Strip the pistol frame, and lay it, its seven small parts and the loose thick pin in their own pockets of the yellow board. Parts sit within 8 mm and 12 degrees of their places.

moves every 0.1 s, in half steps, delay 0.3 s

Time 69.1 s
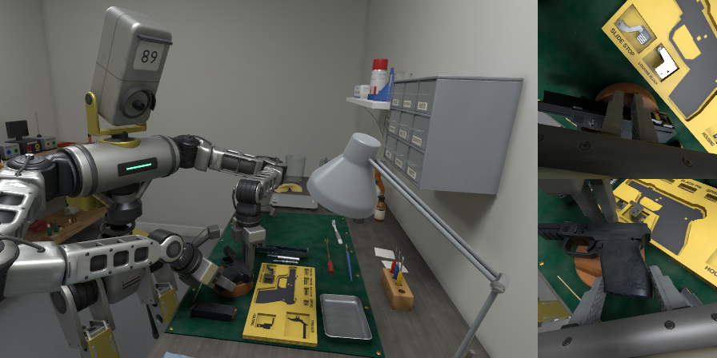C515 R475617432549570551572500431057e399563352 L488618451500600501548501412012e504567521

hold
hold
hold
hold
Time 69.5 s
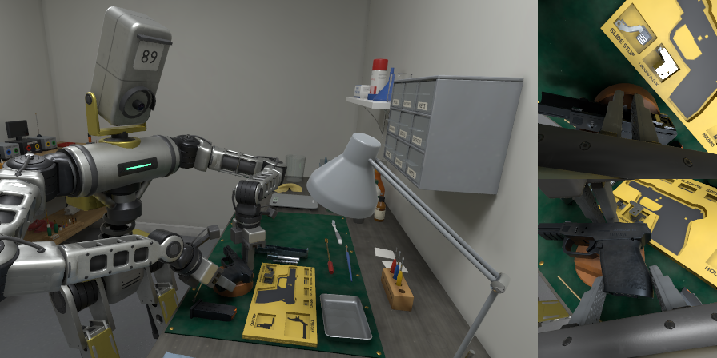C515 R475617432549570551572500431057e400563352 L488619451500600500548500413011e504567522

hold
L507500504
L515500507
L520500511
L521500513
L527500515
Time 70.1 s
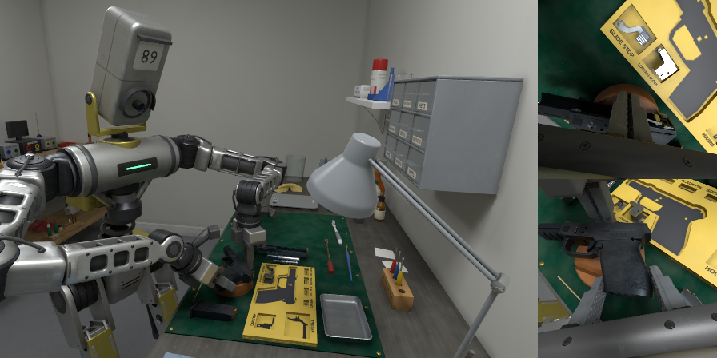C515 R475617432549570551572500431057e400563352 L489619452500600500548500412003e504567522

L532500517
L537498521
L537498521
L523500512
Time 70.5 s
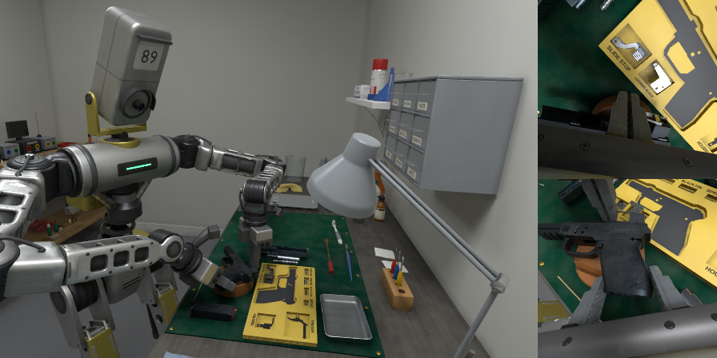C515 R475617432549570552572500431057e400563352 L493619454500600500548500412003e504567525

hold
L500500500
L500500500
L500496500
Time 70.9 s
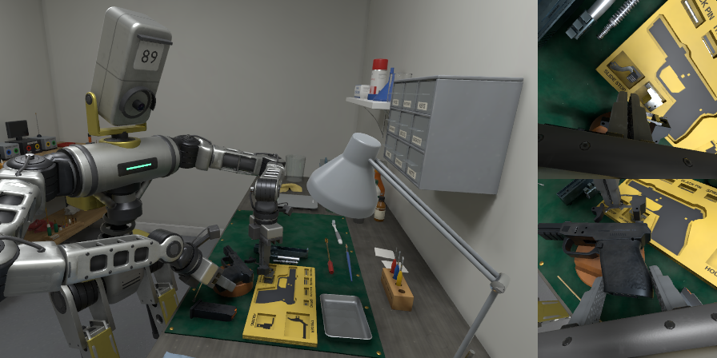C515 R475617432549570551572500431057e399563352 L499618458500600500548500413003e503566530

L500478500
R502498501500502500500 L499456502
R513486500499508502500 L491432514500504500500
R527476501499518504500 L480422529500510500500
R552480501499534504500 L461444552500516500500
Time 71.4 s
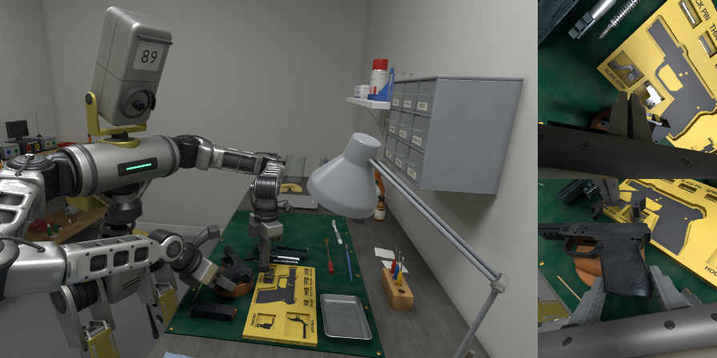C515 R475617432549570551572500431057e399563352 L499615458500600500548500413003e503565530

R574492499498548506500 L449474570502520501500
R585498499499554508500 L453494566501518503500
R583502498500554506500e571518551 L465500549501514503500
R568522497498548506500e563520553 L481500525
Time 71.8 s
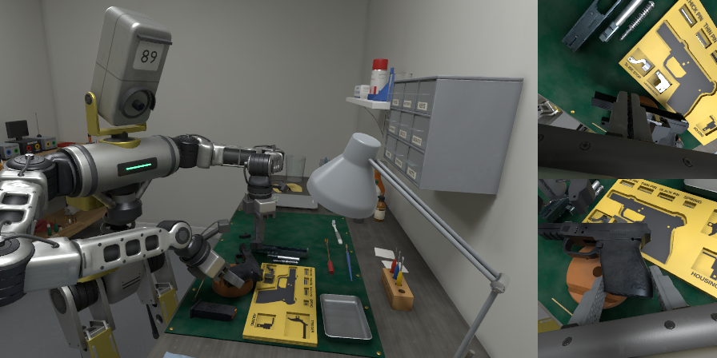C515 R483614432555573541558501419057e404564354 L493602466501600500541499409003e503559535

R553540499499538504500 L493500508
R528544499499520502500
R509534499500506500512
R500518500
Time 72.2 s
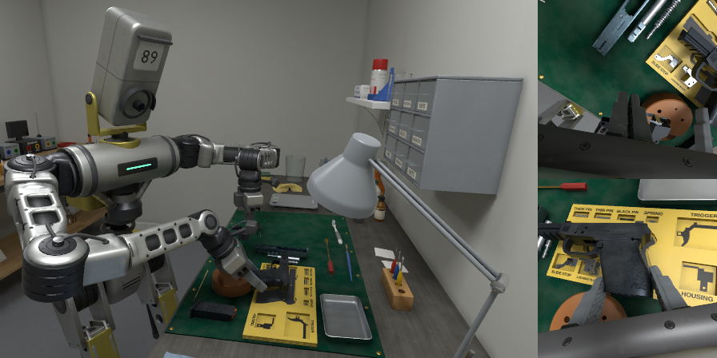C515 R499617431562576518524502403057e418569364 L487602474500600500533500406003e499558544

R499506502500500500500
R500502500
hold
hold
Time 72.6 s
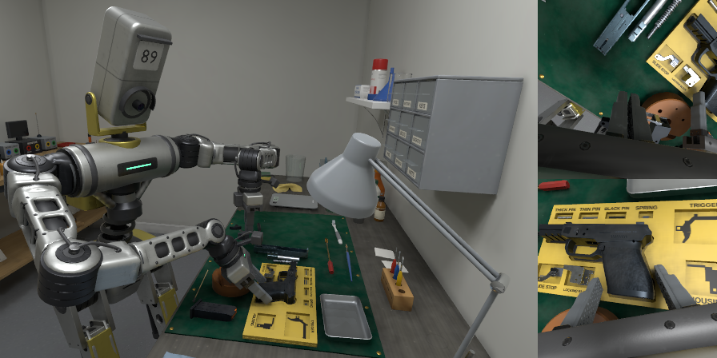C515 R501623431563576514519502402069e421573368 L487602474500600501533500406003e499558544

R494470498
R485438501500500500461
R468414521501496496500e501456485
R451408545501492492500
R438414566502490488500
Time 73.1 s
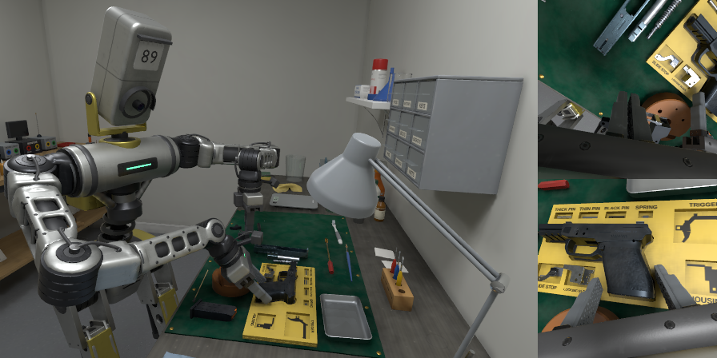C515 R501621431563577514519502402069e421572368 L487602474500600501533501406003e499558544

R429426580503488486500
R427432587503486484500
R434440585503486484500e533484528
R469474568501490490500
